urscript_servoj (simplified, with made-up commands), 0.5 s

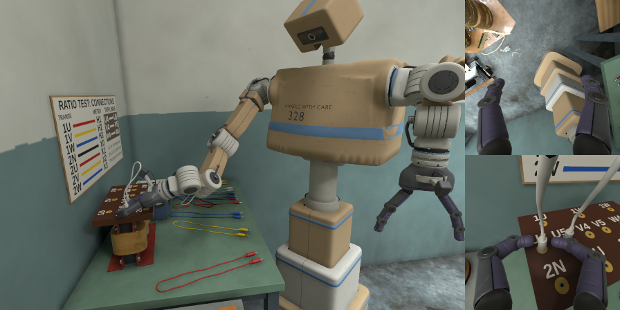R joints 49 4 -70 40 57 -69 139, 608 -356 196, 57 -71 -40, -78 -63 1, 26, tips 0 -21 130, 0 21 130. L joints 120 56 -128 142 -69 0 -72, 251 332 236, 0 0 -100, 47 -88 0, 126, tips 0 75 146, 0 -74 147. Torso joints 584. Base. Camera 880 400 531, -69 -69 -23, -70 71 -3
right: servoj([0.8570, 0.0760, -1.2158, 0.7016, 1.0005, -1.2062, 2.4283])
right: rq_move(203)
right: set_thumb([0.000, -0.021, 0.130])
right: set_index([0.000, 0.021, 0.130])
left: servoj([2.0960, 0.9752, -2.2376, 2.4709, -1.2118, 0.0054, -1.2482])
left: rq_move(0)
left: set_thumb([0.000, 0.075, 0.146])
left: set_index([0.000, -0.074, 0.147])
set_torso([0.584])
set_base([0.000, 0.000, 0.0000])

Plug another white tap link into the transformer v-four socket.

right: servoj([0.8646, 0.0787, -1.2885, 0.7702, 1.1382, -1.2907, 2.3280])
right: set_thumb([0.000, -0.022, 0.130])
right: set_index([0.000, 0.022, 0.130])
set_base([0.000, 0.000, 0.0003])
